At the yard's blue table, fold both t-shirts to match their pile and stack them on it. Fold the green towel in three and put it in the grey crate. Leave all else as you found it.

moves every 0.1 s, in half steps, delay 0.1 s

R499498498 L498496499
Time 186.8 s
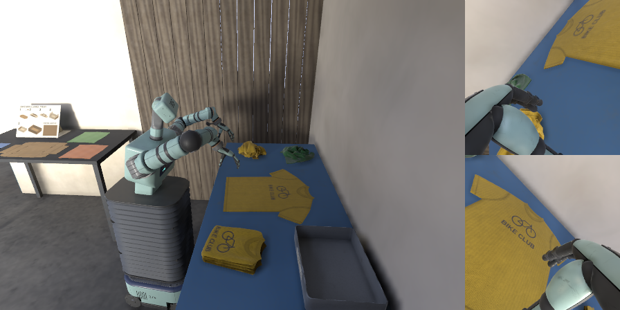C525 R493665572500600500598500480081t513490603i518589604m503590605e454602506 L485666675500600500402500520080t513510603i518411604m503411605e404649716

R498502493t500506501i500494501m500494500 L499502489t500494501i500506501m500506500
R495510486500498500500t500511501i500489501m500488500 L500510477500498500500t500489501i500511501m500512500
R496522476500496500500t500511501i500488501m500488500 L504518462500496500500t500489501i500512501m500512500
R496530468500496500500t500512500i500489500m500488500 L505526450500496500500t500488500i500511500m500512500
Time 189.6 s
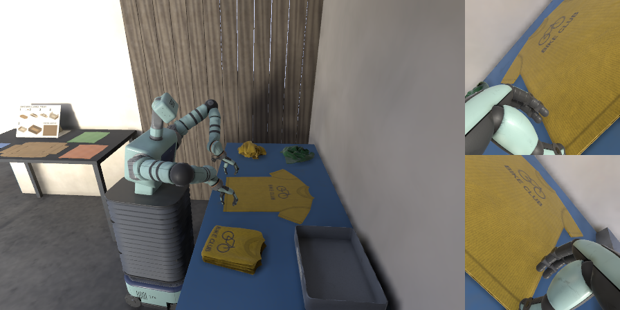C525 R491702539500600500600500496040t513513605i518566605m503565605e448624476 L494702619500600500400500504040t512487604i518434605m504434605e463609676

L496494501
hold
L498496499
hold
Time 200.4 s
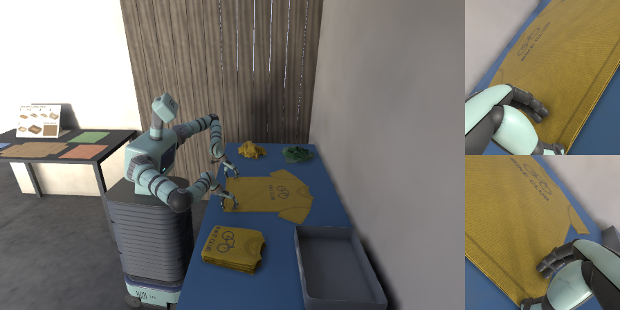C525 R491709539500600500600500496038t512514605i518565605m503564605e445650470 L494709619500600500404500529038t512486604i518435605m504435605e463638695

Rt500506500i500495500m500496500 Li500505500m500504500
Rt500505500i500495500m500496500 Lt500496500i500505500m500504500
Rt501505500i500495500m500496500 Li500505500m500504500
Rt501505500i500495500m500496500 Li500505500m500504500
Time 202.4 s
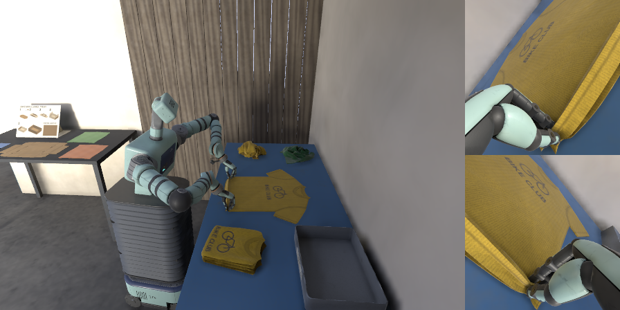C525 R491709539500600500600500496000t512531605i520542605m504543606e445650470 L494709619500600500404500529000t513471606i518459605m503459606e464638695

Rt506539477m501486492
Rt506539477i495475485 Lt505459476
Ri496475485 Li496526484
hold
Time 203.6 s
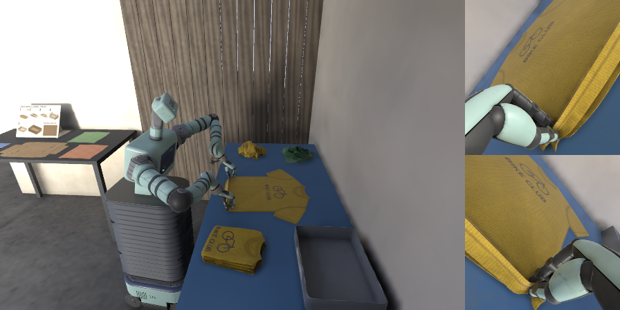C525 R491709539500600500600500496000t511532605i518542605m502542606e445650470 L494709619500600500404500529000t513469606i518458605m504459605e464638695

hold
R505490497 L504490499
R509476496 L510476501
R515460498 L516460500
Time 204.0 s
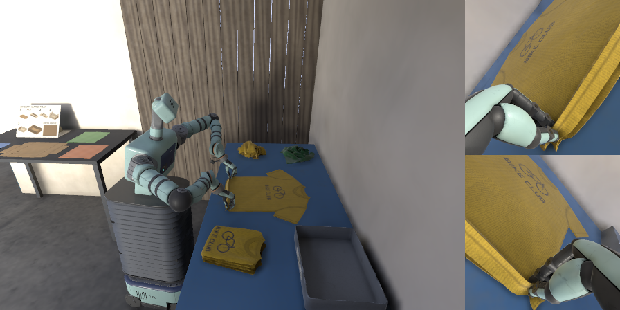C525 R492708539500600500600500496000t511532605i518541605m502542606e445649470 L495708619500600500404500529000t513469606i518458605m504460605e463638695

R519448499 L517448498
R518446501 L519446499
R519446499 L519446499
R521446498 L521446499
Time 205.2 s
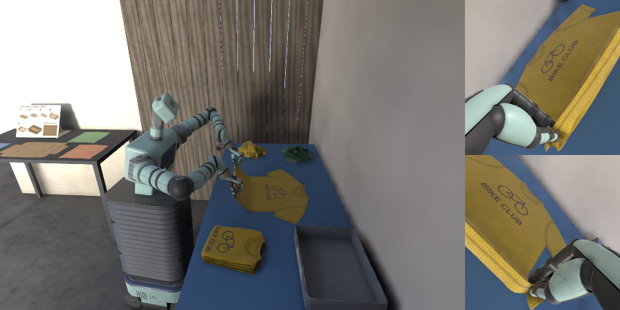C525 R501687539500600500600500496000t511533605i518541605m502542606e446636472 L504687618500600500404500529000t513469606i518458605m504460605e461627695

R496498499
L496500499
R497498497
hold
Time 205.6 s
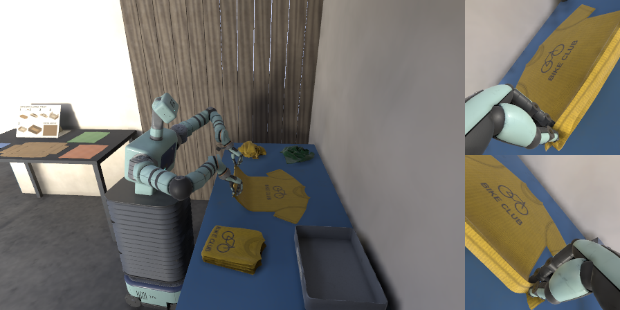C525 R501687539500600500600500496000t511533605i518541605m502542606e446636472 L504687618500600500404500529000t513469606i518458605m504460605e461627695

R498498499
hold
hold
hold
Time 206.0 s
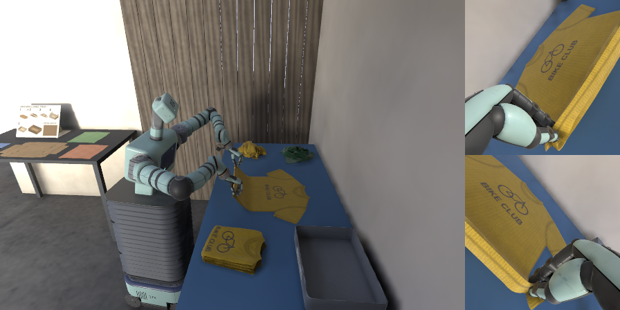C525 R501687539500600500600500496000t511533605i518541605m502542606e446636471 L504687618500600500404500529000t513469606i518458605m504460605e461627695

hold
R504476499501500498500 L506476500499500498500
R513452499501498496500 L516452500499500496500
R518432501500498494500 L523432500498500493500
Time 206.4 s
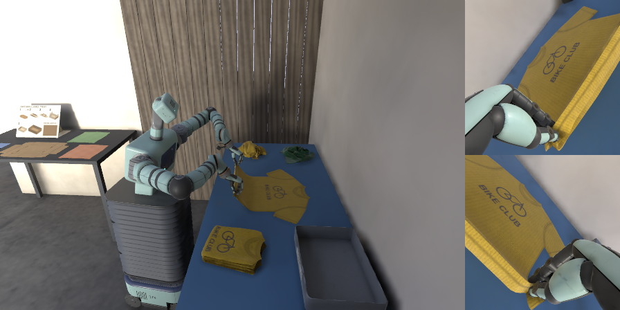C525 R502684539501600500600499496000t511533605i518541605m502542606e446635471 L506684618501600500404501529000t513469606i518458605m504460605e460626695

R521418499500498492500 L527416501498500491500e493472496
R519412499501498490500 L524412502498500491500e490470499
R515412500499496489500 L520412501498500491500
R512414501499496489500 L516414500498500491500
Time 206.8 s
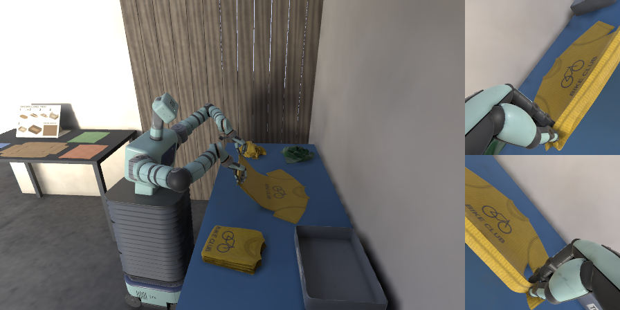C525 R507667539507600500600493498000t511533605i518541605m502542606e446627472 L512667618507600498404507529000t513469605i518458606m504460605e458621696

R508416502500498492500 L512416501496500491500
R501416502500498492500 L504418501496500491500
R496418501501496490500 L497418503498500491500
R489416501501496490500 L493414502498500491500
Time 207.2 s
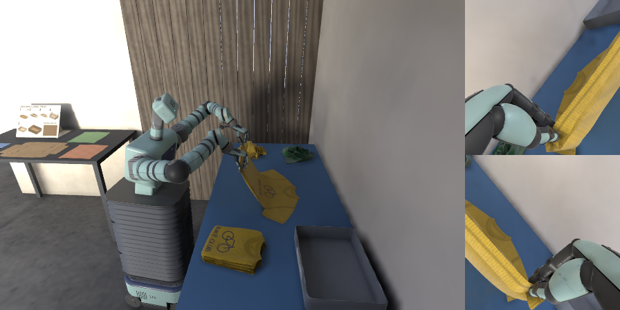C525 R509651539513599500599487500000t511533605i518541605m502542606e444619474 L514651619512599496405513528000t513469605i518458606m504460605e456616696

R485416500500498492500 L489414501498500491500
R482416504500498492500 L484416504498500491500
R478416504501498490500 L482416505498500491500
R476418504501498490500 L480418505498500491500
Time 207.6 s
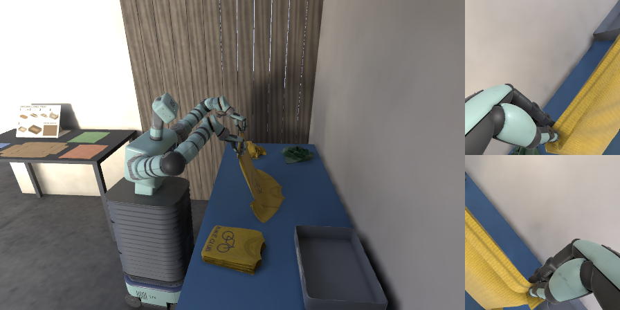C525 R507630540521598501598479503000t511533605i518541605m502542606e441611474 L512630620520598494406520528000t513469605i518458606m504460605e454613695

R474422503500498492500 L478420504498500491500
R472428505500498492500 L476426504496500491500
R472432505500498492500 L476434504496500491500
R472440505500498492500 L478440504498500491500
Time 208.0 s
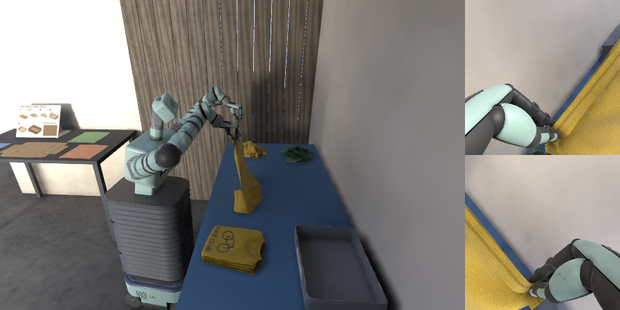C525 R501614542527596502596473504000t511533605i518541605m502542606e437604475 L508614621526596492408527528000t513469605i518458606m504460605e452609695

R472448505500496492500 L478446504500500494500
R472452503 L476450504500500494500
R472454503501498496500 L474454505e490484497
R472456505501498496500 L472458505499500496500
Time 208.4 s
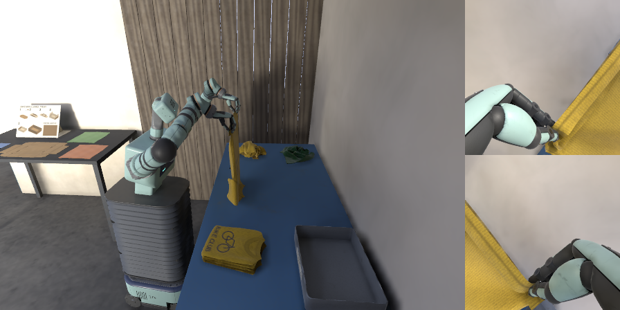C525 R496603543532595502595468506000t511533605i518541605m502542606e434598476 L504603622531595491409532528000t513469605i518458606m504460605e451607694

R469458506499498496500 L472458505499500496500
R469462506499498496500 L471462507499500496500
R469466506501498496500 L469466506
R467472506501498496500 L467470506499500498500
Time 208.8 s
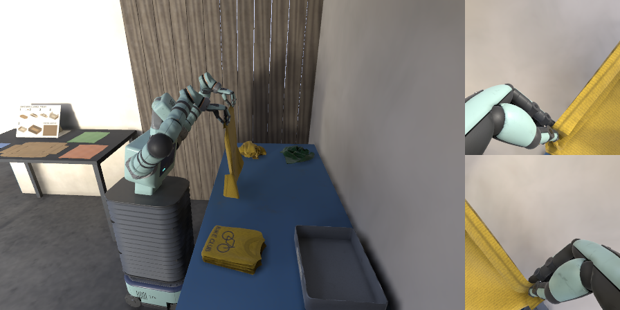C525 R490594544535594503593465508000t511533605i518541605m502542606e431594477 L498595624534594490410535527000t513469605i518458606m504460605e448604694

R468474504 L467474506499500496500
R472480503501500498500 L474480505
R481488503501500496500 L481488503
R489494501 L490494499
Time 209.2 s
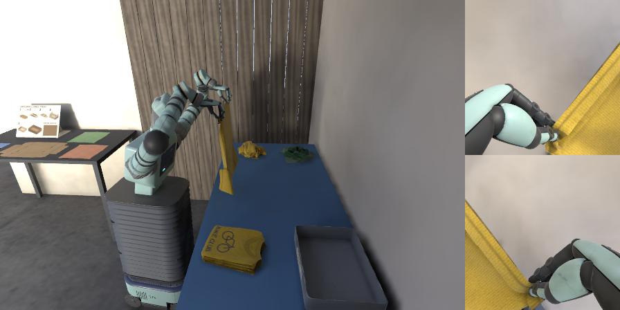C525 R484590546537593503593463508000t511533605i518541605m502542606e428591478 L492590625535593489411537527000t513469605i518458606m504460605e446602695

hold
hold
hold
hold
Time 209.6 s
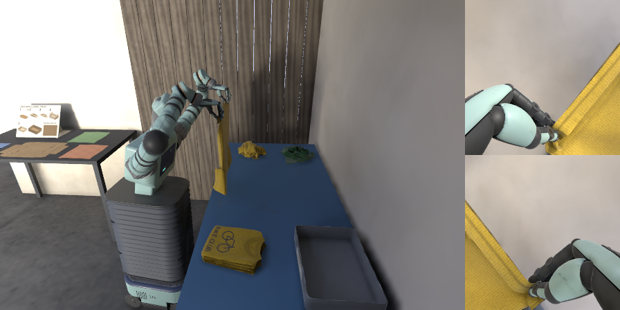C525 R484590546537593504592462508000t511533605i518541605m502542606e427591478 L492590625535593490411537527000t513469605i518458606m504460605e446602695

hold
L496496501
R496496499 L496494499
hold
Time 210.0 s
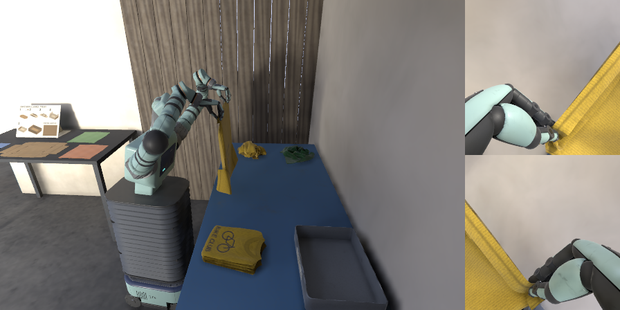C525 R484590546537593504592462508000t511533605i518541605m502542606e427591478 L491590625535593490411537527000t513469605i518458606m504460605e446602695

L496496499
hold
L496498499499500498500
hold
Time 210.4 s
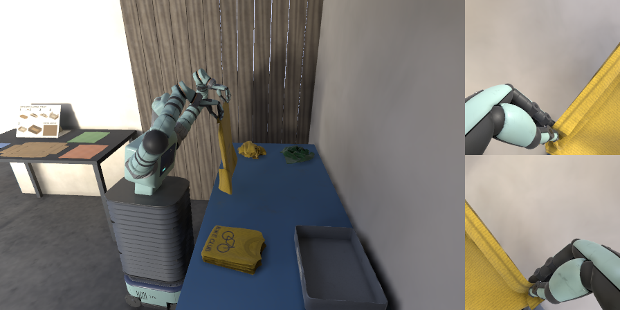C525 R484590546537593504592462508000t511533605i518541605m502542606e427591478 L491590625535593490411537527000t513469605i518458606m504460605e446602695

L496496499500500500500
hold
R488498499 L490496499
R471498500 L470498502
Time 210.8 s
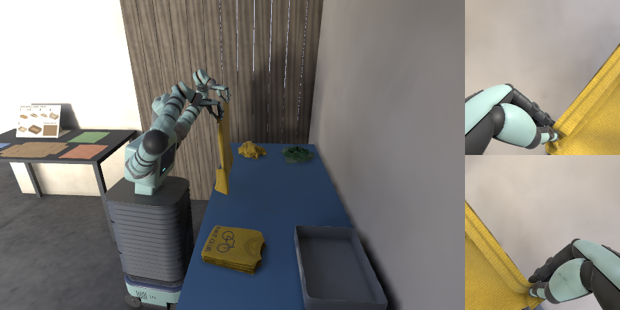C525 R483590546537593504592463508000t511533605i518541605m502542606e427591478 L491590625536593489411537527000t513469605i518458606m504460605e446602695

R451496503499500502500 L451496503
R434496505 L434496505501500502500
R428496505 L428498505
R435498503499500502500 L434498505
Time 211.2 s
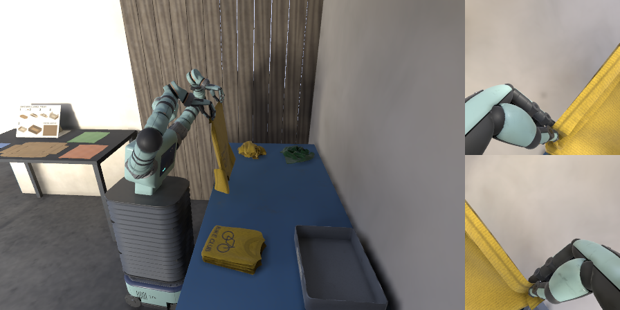C525 R472590547537593503593463508000t511533605i518541605m502542606e422588476 L480590626535593489411537527000t513469605i518458606m504460605e443602696

R446500502499500504500 L447498504501500502500
R458502503 L458500503501500504500
R470502502501498504500 L468502502
R481502501 L481502501501500504500
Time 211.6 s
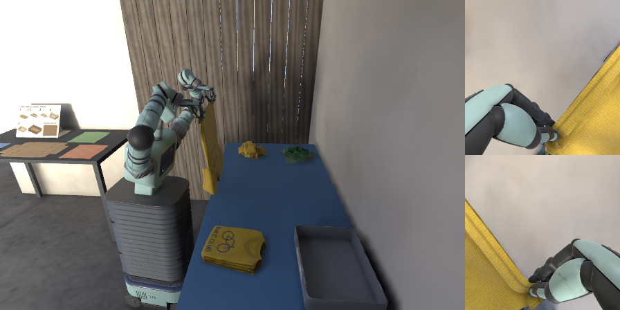C525 R462590548535593503593464508000t511533605i518541605m502542606e416585476 L469590627534593490411535527000t513469605i518458606m504460605e440601698

R490504499499500502500 L492504500
R498514499499500504500 L499514498501500502500
R504524499498500506500 L505524497501500504500
R511528499 L511528499501500504500
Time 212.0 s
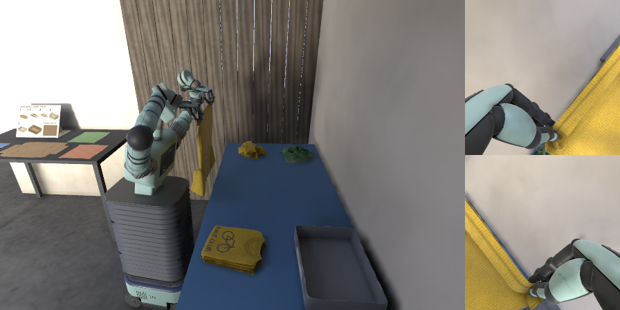C525 R460593548533595503594467509000t511533605i518541605m502542606e415585475 L468593627532594491410533527000t513469605i518458606m504460605e439602698

R518530496501500504500 L517528498501500504500
R522528496500500506500 L523528498503500505500
R530526496498500506500 L530526496502500507500
R538524496498500506500 L536524495502500507500
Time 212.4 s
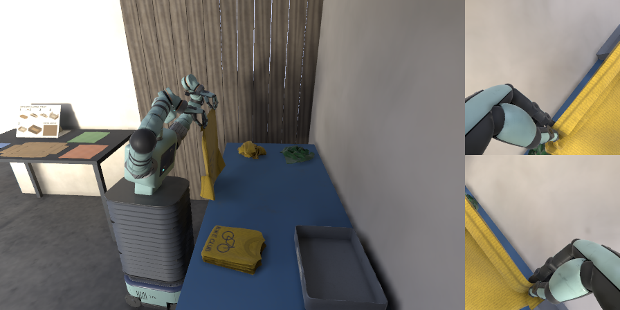C525 R465600548529596503595471509000t511533605i518541605m502542606e418588474 L473600627528596492408529527000t513469605i518458606m504460605e439605700

R547524496500500506500 L545524496501500504500
R552526493500500506500 L551524495501500504500
R553526494499500504500 L553524494503500505500
R553526494499500504500 L553526494503500505500
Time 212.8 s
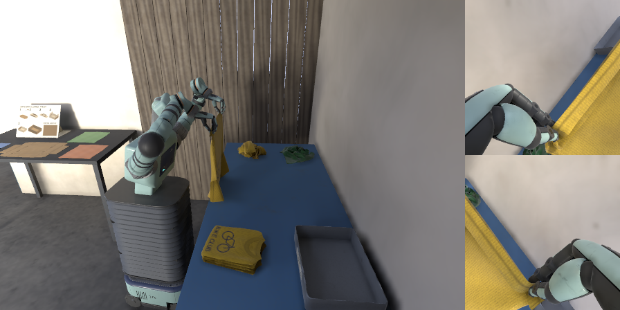C525 R476607546524597502597476509000t511533605i518541605m502542606e424592474 L484607626523597493407524528000t513469605i518458606m504460605e441606699

R552526493501500504500 L553528494501500504500
R549530495500500506500 L552528493501500504500
R549532495498500506500 L549530495501500504500
R549532495498500506500 L547532494501500504500
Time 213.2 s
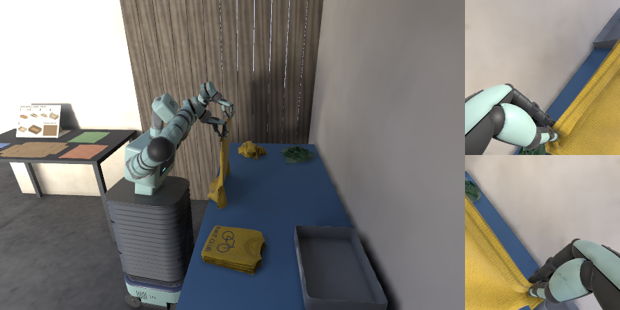C525 R487613545520598502598480509000t511533605i518541605m502542606e431597475 L495613625519598494406520528000t513469605i518458606m504460605e446608698

R549532495499500504500 L547532494503500505500
R549534495501500504500e535536508 L549532495502500507500e522500487
R550536493500500506500 L549534495500500506500
R552536493498500506500 L550536493501500504500
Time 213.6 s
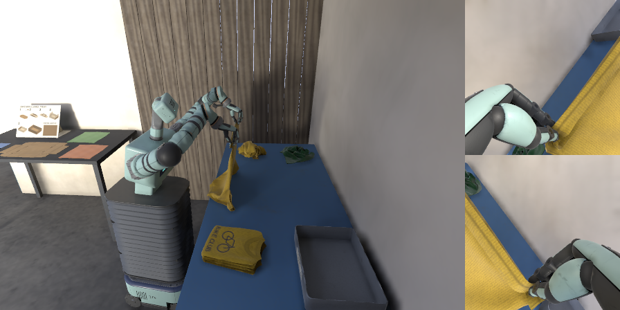C525 R500622544514599502599486509000t511533605i518541605m502542606e438603477 L508622623513599496405514528000t513469605i518458606m504460605e450608696

R551536495499500504500 L552538493503500505500
R551538495499500504500 L551538495503500505500
R552540493498500506500 L551538495501500504500
R552542493500500506500 L553540494501500504500
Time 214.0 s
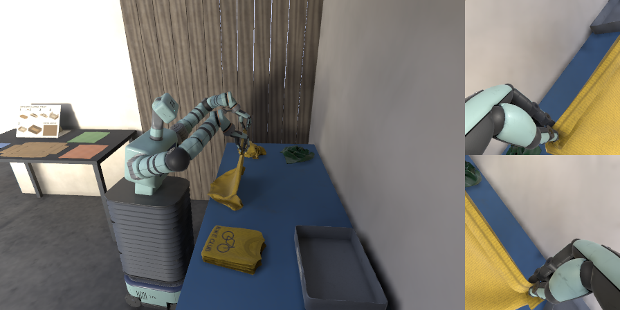C525 R512631543509600501599491510000t511533605i518541605m502542606e445609479 L520631622509600497405509529000t513469605i518458606m504460605e456610692

R547538494501500504500 L549538495503500505500
R536528495499500502500 L535528495
R522516496499500502500 L519516497500500500500
L505504497500500500500
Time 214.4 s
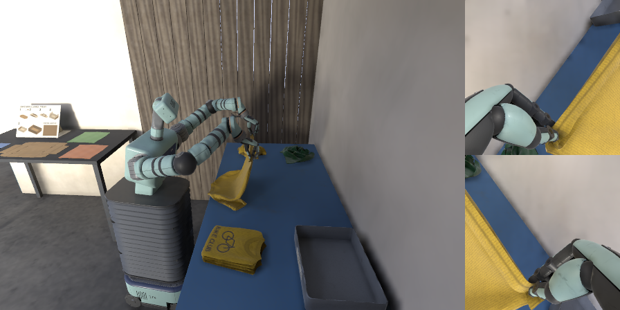C525 R521639542505600500599495510000t511533605i518541605m502542606e450615483 L529639621505600499404505529000t513469605i518458606m504460605e463613689

R496498499 L498496499
hold
hold
hold
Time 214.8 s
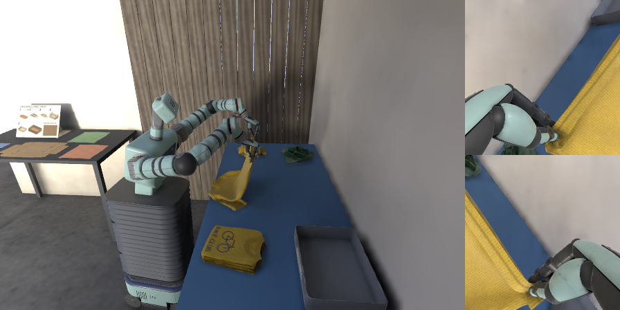C525 R522640542505600501599495510000t511533605i518541605m502542606e451616483 L530640621505600499404505529000t513469605i518458606m504460605e463613688

hold
R499496498 L498496499
L498496499
R498496499
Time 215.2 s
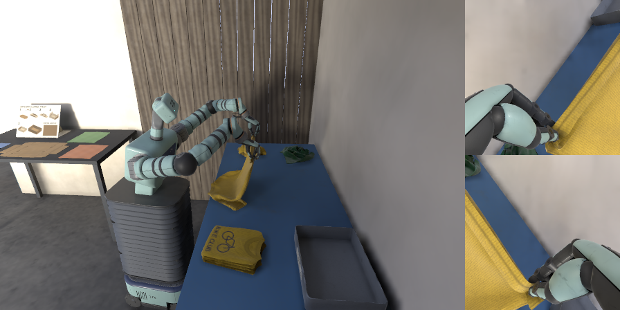C525 R523640542505600501599495510000t511533605i518541605m502542606e451616483 L530640621505600499404505529000t513469605i518458606m504460605e463613688

hold
hold
hold
hold
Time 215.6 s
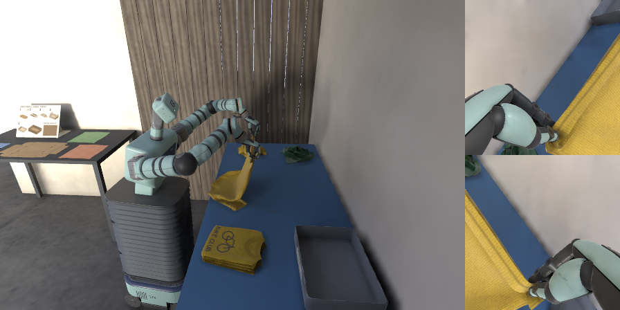C525 R523640542505600501599495510000t511533605i518541605m502542606e451616483 L530640621505600499404505529000t513469605i518458606m504460605e463614688

hold
R495496496 L495496496
R492496492500502500500 L494496492 B502502501
R487498486 L491496487 B504503503
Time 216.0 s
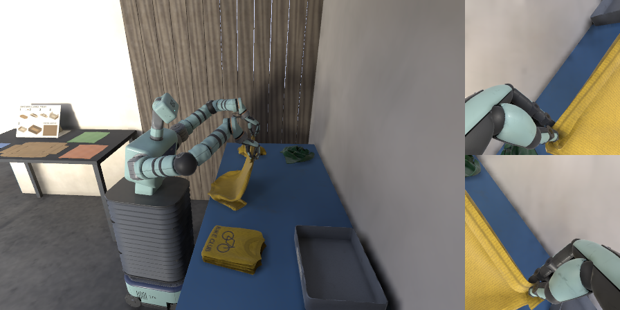C525 R522640542505600501599495509000t511533605i518541605m502542606e451616483 L530640621505600499404505529000t513469605i518458606m504460605e463613688

R485498486 L490498485500502500500 B505505504
R482498483500502500500 L489498480 B506506505
R477496479 L483496479500502500500 B507507506
R474496474500502500500 L480496474500504500500 B508508507
